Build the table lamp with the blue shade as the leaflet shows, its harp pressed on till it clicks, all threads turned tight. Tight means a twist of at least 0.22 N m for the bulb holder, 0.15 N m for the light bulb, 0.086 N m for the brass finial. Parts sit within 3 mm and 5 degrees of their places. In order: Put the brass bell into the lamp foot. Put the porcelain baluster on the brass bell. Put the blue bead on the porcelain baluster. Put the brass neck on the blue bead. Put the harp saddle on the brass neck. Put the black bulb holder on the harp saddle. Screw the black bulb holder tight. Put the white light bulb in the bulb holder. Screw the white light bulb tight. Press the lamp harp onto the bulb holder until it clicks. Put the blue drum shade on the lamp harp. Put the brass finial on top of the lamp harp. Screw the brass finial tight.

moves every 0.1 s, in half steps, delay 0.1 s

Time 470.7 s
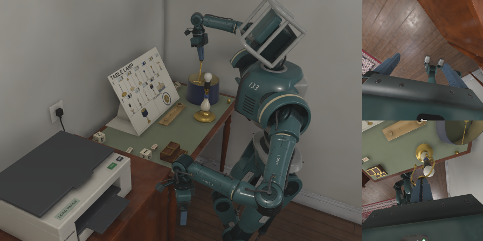C532 R533695721518598489552500585004e596652714 L506750496500600500487500599110e571696458

R500502500
hold
R500500500
hold
R500500500
R507500500
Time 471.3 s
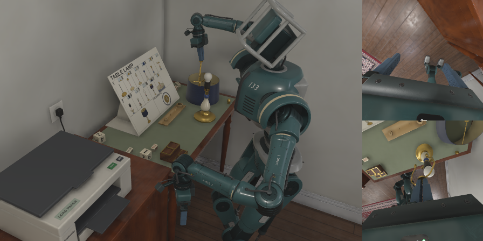C532 R533695721517598489552500585004e596651714 L506750496500600500487500599110e571696458

R520502500500502500500e521484492
R534502499e535468484
R544502499500504500500e543460478
R543506501e538462477
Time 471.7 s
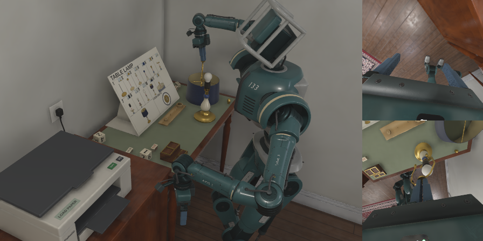C532 R538696721517598489553500585004e603645711 L506750496500600500487500599110e571696458

R536512501500502500500
R521518502
R508522501
R503522500
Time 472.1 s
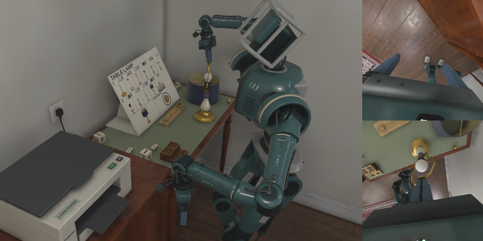C532 R545699721517598489555500584004e607642708 L506750496500600500487500599110e571696458

R500518500
hold
R500502500
hold
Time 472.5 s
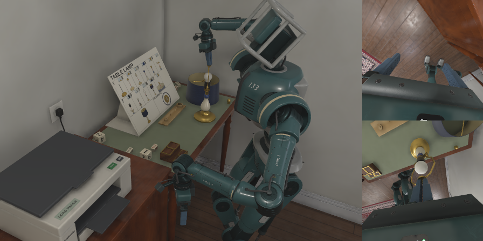C532 R545702721517598489555500584004e607643708 L506750496500600500487500599110e571696458

hold
R500504500
R500508500
R500510500
R500510500
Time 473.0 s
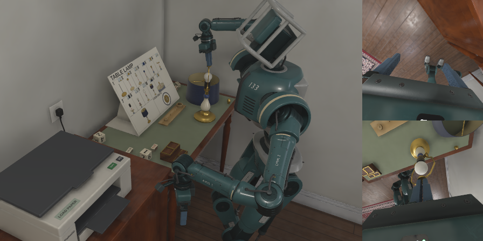C532 R545703721517598489555500584004e607643708 L506750496500600500487500599110e571696458

R500512500
R500514500
R500514500
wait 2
R500510500
